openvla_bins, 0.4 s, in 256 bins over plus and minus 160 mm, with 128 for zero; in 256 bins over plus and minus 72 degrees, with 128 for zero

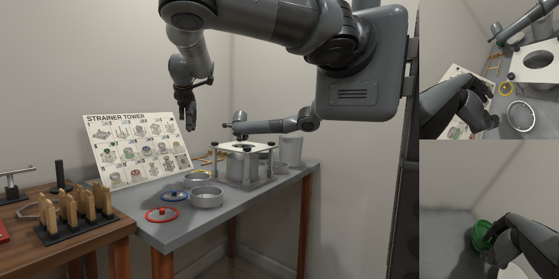R 188 25 1440, 9 92 39, 26 -40 88, 23, tips 17 27 123, 25 66 125, 6 67 124, -13 40 67. L -70 -45 866, 0 99 13, 0 13 -99, 38, tips 17 -19 123, 26 -74 125, 6 -74 124, -13 -40 67. Base. Camera 312, 0 -99 -15

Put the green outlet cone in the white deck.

127 129 125 128 128 128 60 128 128 128 128 128 128 128 128 128 128 128 128 128 128 128 128 128 128 101 128 128 128 128 128 128 128 128 128 128 128 128 128 128 128
